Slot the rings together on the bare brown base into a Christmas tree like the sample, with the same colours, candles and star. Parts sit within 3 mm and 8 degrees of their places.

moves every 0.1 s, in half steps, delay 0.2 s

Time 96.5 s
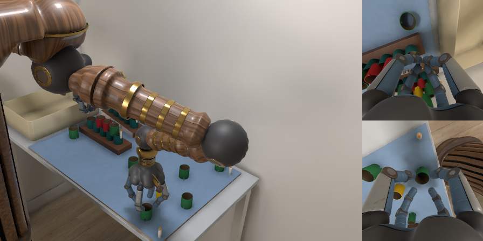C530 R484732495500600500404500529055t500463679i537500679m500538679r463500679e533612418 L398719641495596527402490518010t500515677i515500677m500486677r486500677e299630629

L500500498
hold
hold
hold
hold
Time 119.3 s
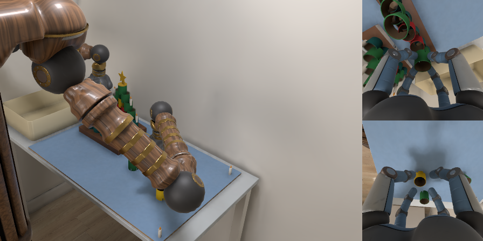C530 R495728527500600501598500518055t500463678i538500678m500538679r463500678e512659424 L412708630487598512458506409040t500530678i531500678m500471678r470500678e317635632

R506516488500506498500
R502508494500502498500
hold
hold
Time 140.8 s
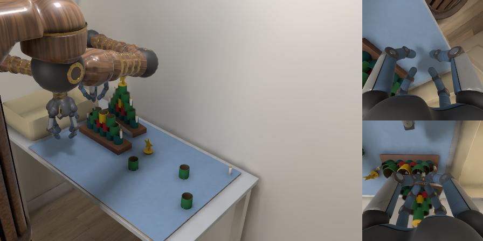C530 R409696633499600498490502599022t500479679i521499679m500521679r479500679e475618554 L386722587500600500447500415056t500538679i538500679m500462679r463500678e286645614

R588456461500514498500e572482461 L570502480
R594474459500514498500i501500500 L568502480
R598484457500514498500 L568502482
R600492457500514498500 L568504482
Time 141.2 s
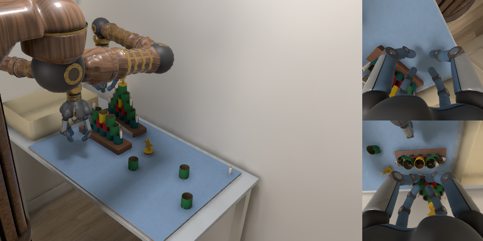C530 R427681626500600499499501600028t500476679i523500679m500523679r476500679e495612544 L403722583500600500447500415056t500538679i538500679m500462679r463500678e308655617

R600498457500512498500e564502442 L568504480e578518503
R598504457500512498500e560500440 L570504480e578514503
R598508457500512498500e556504438 L570504482
R598510457500512498500e550508438 L568506482
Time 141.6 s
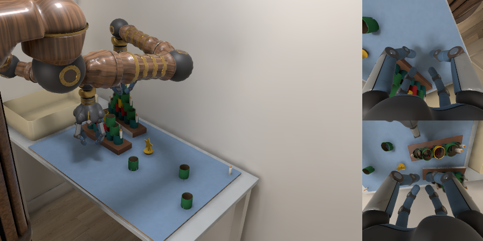C530 R449679617501600500509500600028t500476679i523500679m500524679r476500679e510613530 L419723579500600500447500415056t500538679i538500679m500462679r463500678e325659618

R598510459500514498500e546510436 L568506480
R596514459500514498500e544510432 L568506480
R596516457500512498500e540508434 L568508480
R596518457502512498500e536508434 L568508482
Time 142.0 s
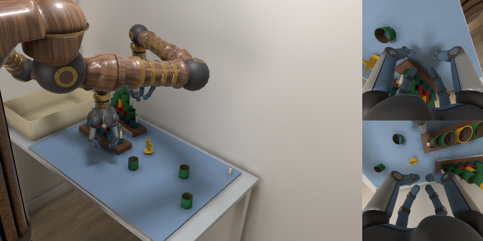C530 R471682608502600500519499598028t500476679i523500679m500524679r476500679e521615515 L434725576499600500447500415056t500538679i538500679m500462679r463500678e341662616

R596520459502512498500e532510434 L566508484
R596520461500512498500e526510440 L564508484
R596522461500512498500e524510438 L562510482
R594524459502512498500e520512442 L554510484
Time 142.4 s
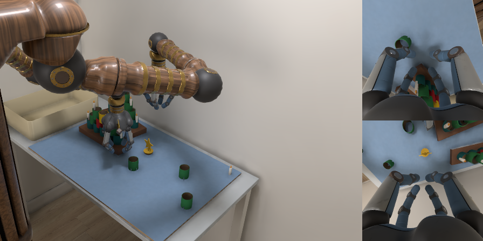C530 R493687599503600501528498596028t500476679i523500679m500524679r476500679e529617499 L449727572499600500447500415056t500538679i538500679m500462679r463500678e357663613

R592524459502512498500e518510442 L544510488
R592524461502512498500e514510448 L532512492
R592526461502512498500e510512452 L522514494
R592530461502512498500e508512456 L510512496
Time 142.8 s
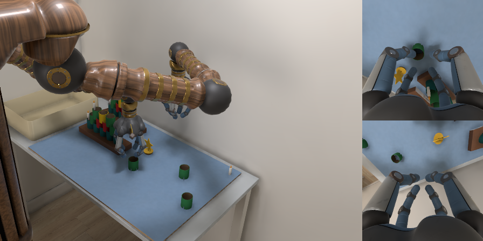C530 R515692591504600502537496593028t500476679i524500679m500524679r476500679e534619485 L461729569499600500447500415056t500538679i538500679m500462679r463500678e367663610

R590532463502512498500e506512460 L502508500
R590534463502512498500e504512464 L498504500
R590534463502512498500
R588536461502512498500 L496498500500500500500
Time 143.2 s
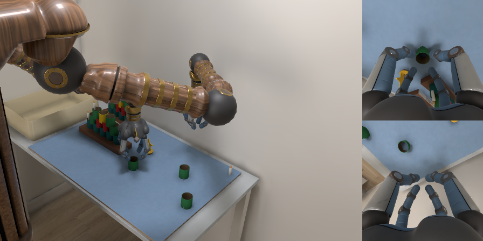C530 R536700582505600503545495589028t500476679i524500679m500524679r476500679e536621474 L464732569500600500447500415056t500538679i538500679m500462679r463500678e368663609

R586540463502512496500
R586546465502514496500e496516486
R580550467502514498500e494518492
R572558469502512498500e492522498
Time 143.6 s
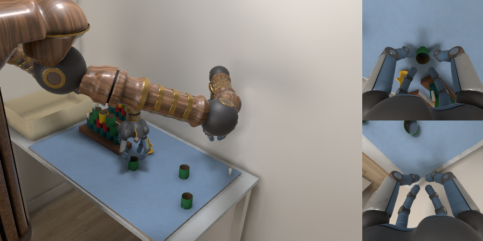C530 R554708575506600504552494585028t500476679i524500679m500524679r476500679e535625469 L464732569500600500447500415056t500538679i538500679m500462679r463500678e368663609

R562566472502510498500
R540564482
R520558490
R504542496
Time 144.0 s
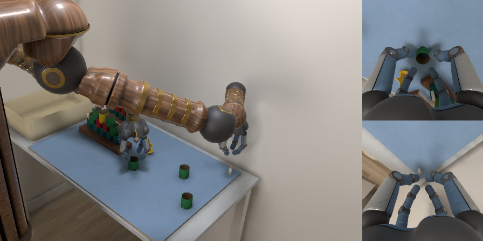C530 R571721568506600504560493580028t500476679i524500679m500524679r476500679e534629467 L464732569500600500447500415056t500538679i538500679m500462679r463500678e368663609

R498524500
R496510502
R496500500500502498500
R496496500
